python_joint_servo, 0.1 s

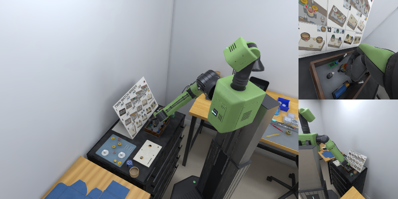R joints -28 38 102 -92 123, 207 -470 916, -2 -4 -100, -34 -94 5, 0, tips 17 40 106, 19 51 108, 7 43 73, -10 41 65. Torso joints 926. Base. Camera 781 519 2147, -35 -67 -66, -90 45 2
arm.servo_j([-0.491, 0.657, 1.787, -1.611, 2.138])
arm.gripper.move(0.000)
arm.move_thumb(0.017, 0.040, 0.106)
arm.move_index(0.019, 0.051, 0.108)
arm.move_middle(0.007, 0.043, 0.073)
arm.move_ring(-0.010, 0.041, 0.065)
torso.move(0.926)
base.move(0.000, 0.000, 0.000)

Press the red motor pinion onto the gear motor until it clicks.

arm.servo_j([-0.497, 0.653, 1.774, -1.578, 2.129])
arm.move_thumb(0.017, 0.042, 0.105)
arm.move_index(0.019, 0.049, 0.107)
arm.move_middle(0.007, 0.043, 0.070)
arm.move_ring(-0.010, 0.041, 0.062)
